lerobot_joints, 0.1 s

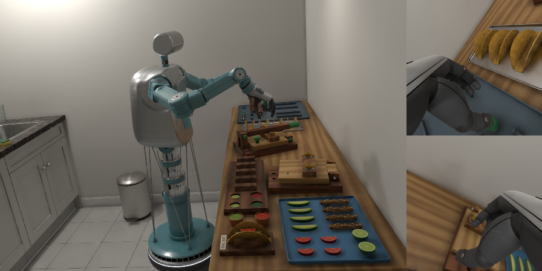R joints 79 63 -58 95 -115 76 -134, 563 -375 275, 3 16 -99, 97 -25 -1, 29, tips 15 17 124, 15 77 125, 6 43 74. L joints 37 54 -11 82 69 -75 -22, 529 451 145, -1 0 -100, -92 39 1, 44, tips 15 -17 124, 24 -76 125, 6 -76 125. Torso joints 368. Base. Camera 507 -1996 734, -14 94 -31, 99 11 -11
{"right_j1.pos": 79.4, "right_j2.pos": 63.1, "right_j3.pos": -58.1, "right_j4.pos": 95.1, "right_j5.pos": -114.5, "right_j6.pos": 76.0, "right_j7.pos": -133.9, "right_grip.pos": 30, "right_thumb_x.pos": 14.5, "right_thumb_y.pos": 16.9, "right_thumb_z.pos": 124.2, "right_index_x.pos": 14.8, "right_index_y.pos": 77.5, "right_index_z.pos": 125.4, "right_middle_x.pos": 6.2, "right_middle_y.pos": 43.2, "right_middle_z.pos": 73.7, "left_j1.pos": 37.1, "left_j2.pos": 53.7, "left_j3.pos": -11.0, "left_j4.pos": 81.7, "left_j5.pos": 68.7, "left_j6.pos": -75.0, "left_j7.pos": -22.4, "left_grip.pos": 46, "left_thumb_x.pos": 14.9, "left_thumb_y.pos": -17.4, "left_thumb_z.pos": 124.2, "left_index_x.pos": 23.6, "left_index_y.pos": -76.3, "left_index_z.pos": 125.4, "left_middle_x.pos": 6.4, "left_middle_y.pos": -76.4, "left_middle_z.pos": 125.5, "t1.pos": 367.6, "forward.pos": 0.0, "left.pos": 0.0, "turn_left.pos": 0.0}

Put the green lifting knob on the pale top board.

{"right_j1.pos": 79.4, "right_j2.pos": 63.1, "right_j3.pos": -58.1, "right_j4.pos": 95.0, "right_j5.pos": -114.6, "right_j6.pos": 76.0, "right_j7.pos": -133.9, "right_grip.pos": 29, "right_thumb_x.pos": 14.6, "right_thumb_y.pos": 17.3, "right_thumb_z.pos": 124.2, "right_index_x.pos": 14.8, "right_index_y.pos": 77.5, "right_index_z.pos": 125.4, "right_middle_x.pos": 6.2, "right_middle_y.pos": 43.3, "right_middle_z.pos": 73.9, "left_j1.pos": 33.8, "left_j2.pos": 51.6, "left_j3.pos": -11.2, "left_j4.pos": 78.9, "left_j5.pos": 59.4, "left_j6.pos": -67.5, "left_j7.pos": -12.2, "left_grip.pos": 46, "left_thumb_x.pos": 15.1, "left_thumb_y.pos": -17.0, "left_thumb_z.pos": 124.2, "left_index_x.pos": 23.5, "left_index_y.pos": -76.5, "left_index_z.pos": 125.4, "left_middle_x.pos": 6.3, "left_middle_y.pos": -76.6, "left_middle_z.pos": 125.4, "t1.pos": 367.6, "forward.pos": 0.0, "left.pos": -0.3, "turn_left.pos": 0.0}
